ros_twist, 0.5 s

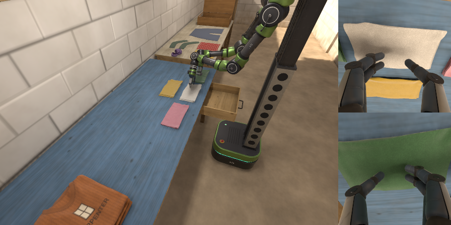R 532 -185 840, 0 0 -100, 1 100 0, 44, tips 0 -31 145, 12 30 146, -12 30 146. L 534 132 887, 0 0 -100, 0 100 0, 44, tips 0 31 146, 12 -30 147, -12 -30 146. Base. Camera 211 1416 1725, 29 -69 -67, -93 -38 -2

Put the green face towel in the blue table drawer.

right_twist: {linear: {x: 0.001, y: -0.002, z: -0.027}, angular: {x: 0.00, y: 0.00, z: 0.00}}
right_gripper: {position: 0.045}
right_thumb: {thumb_x: 0.000, thumb_y: 0.000, thumb_z: 0.000}
right_index: {index_x: 0.000, index_y: 0.000, index_z: 0.000}
right_middle: {middle_x: 0.000, middle_y: 0.000, middle_z: 0.000}
left_twist: {linear: {x: 0.000, y: 0.000, z: 0.000}, angular: {x: 0.00, y: 0.00, z: 0.00}}
left_gripper: {position: 0.044}
left_thumb: {thumb_x: 0.000, thumb_y: 0.000, thumb_z: 0.000}
left_index: {index_x: 0.000, index_y: 0.000, index_z: 0.000}
left_middle: {middle_x: 0.000, middle_y: 0.000, middle_z: 0.000}
cmd_vel: {linear: {x: 0.000, y: 0.000}, angular: {z: 0.000}}
